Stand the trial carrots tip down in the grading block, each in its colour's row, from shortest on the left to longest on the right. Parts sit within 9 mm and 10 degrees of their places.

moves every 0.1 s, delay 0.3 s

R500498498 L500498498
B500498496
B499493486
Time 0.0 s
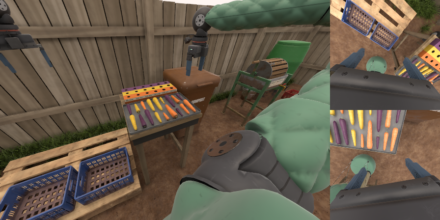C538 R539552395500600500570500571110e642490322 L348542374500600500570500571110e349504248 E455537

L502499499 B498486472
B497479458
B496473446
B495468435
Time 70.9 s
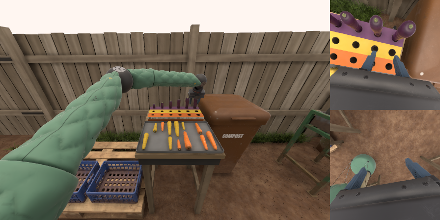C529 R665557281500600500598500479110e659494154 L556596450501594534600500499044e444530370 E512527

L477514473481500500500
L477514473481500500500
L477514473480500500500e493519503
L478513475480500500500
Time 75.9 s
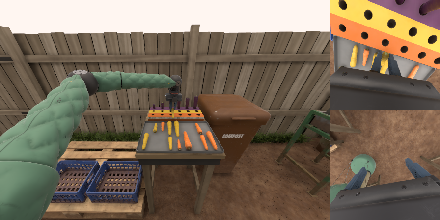C529 R665557281500600500598500479110e659494154 L511599434494599510599505510019e406532366 E512527

L464492519519498502500
L465492518519498502500
L466493517520497503500
L469495516520497503500
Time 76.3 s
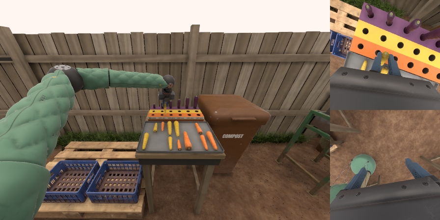C529 R665557281500600500598500479110e659495154 L495595444490592539599505515019e391526360 E512527

L472495515519497502500e487500494
L473495515520497502500
L478495511520498502500
L481497509519498502500
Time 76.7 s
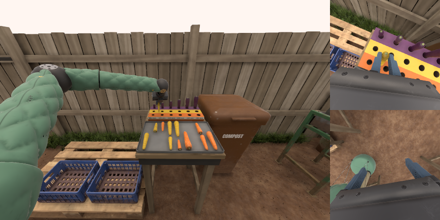C529 R665557281500600500598500479110e659495154 L484594450485579559598504520019e384526357 E512527

L487496507515498502500
L491497504511498502500
L495497502507499501500
hold
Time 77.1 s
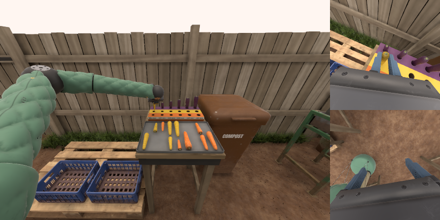C529 R666557281500600500598500479110e660495154 L475592455481560577597501523019e378527354 E512527

hold
L499508499
L498518499500499500500
L498527499
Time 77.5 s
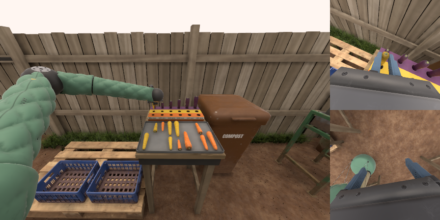C529 R666557281500600500598500479110e660495154 L474592456479554582597500524019e377528354 E512527

L499528499e509513508
L499525499e508511507
L499519499
L499512499
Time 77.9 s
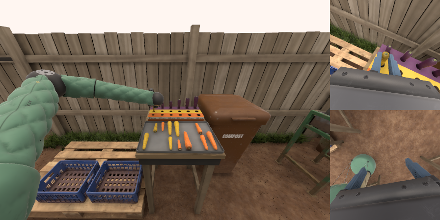C529 R666557281500600500598500479110e660495154 L474602456478554582597500525019e379532356 E512527

L499507499500500499515
hold
L499500499
hold
